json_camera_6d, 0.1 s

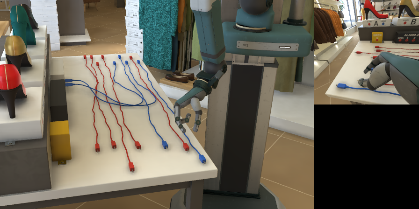R 101 75 1212, 9 95 -30, -100 9 -3, 11, tips 16 28 124, 16 65 125, 6 44 74. Base. Camera 628, 2 -91 -41
{"arm": {"position": [0.101, 0.075, 1.212], "rotation": [-0.002, -0.302, -0.953, -0.996, 0.089, -0.027], "gripper": 0.011, "thumb": [0.016, 0.028, 0.124], "index": [0.016, 0.065, 0.125], "middle": [0.006, 0.044, 0.074]}, "base": [0.000, 0.000, 0.000]}

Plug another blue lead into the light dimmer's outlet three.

{"arm": {"position": [0.125, 0.097, 1.191], "rotation": [0.072, -0.311, -0.948, -0.987, 0.115, -0.113], "gripper": 0.011, "thumb": [0.016, 0.029, 0.124], "index": [0.016, 0.065, 0.125], "middle": [0.006, 0.044, 0.074]}, "base": [0.000, 0.000, 0.000]}
